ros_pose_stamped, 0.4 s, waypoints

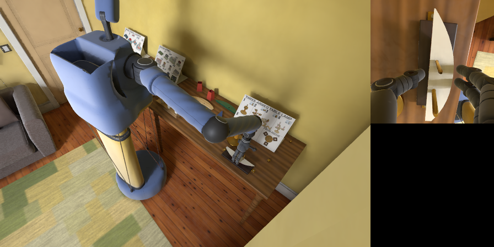R 288 -896 867, -4 -1 -100, -99 15 3, 63, tips 0 -26 177, 15 59 178, -15 59 178. Base. Camera -588 -1023 2082, 55 39 -74, 58 -82 0
pose: {position: {x: 0.2881, y: -0.8957, z: 0.8675}, orientation: {x: 0.652, y: -0.758, z: -0.009, w: 0.016}}
gripper: {position: 0.0630}
thumb: {thumb_x: 0.0000, thumb_y: -0.0264, thumb_z: 0.1765}
index: {index_x: 0.0152, index_y: 0.0590, index_z: 0.1780}
middle: {middle_x: -0.0152, middle_y: 0.0591, middle_z: 0.1782}
base: {forward: 0.0000, left: 0.0000, turn_left: 0.000}

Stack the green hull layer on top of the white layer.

pose: {position: {x: 0.2889, y: -0.8939, z: 0.9029}, orientation: {x: 0.650, y: -0.759, z: -0.009, w: 0.016}}
gripper: {position: 0.0889}
thumb: {thumb_x: 0.0000, thumb_y: -0.0579, thumb_z: 0.1767}
index: {index_x: 0.0152, index_y: 0.0565, index_z: 0.1780}
middle: {middle_x: -0.0152, middle_y: 0.0567, middle_z: 0.1782}
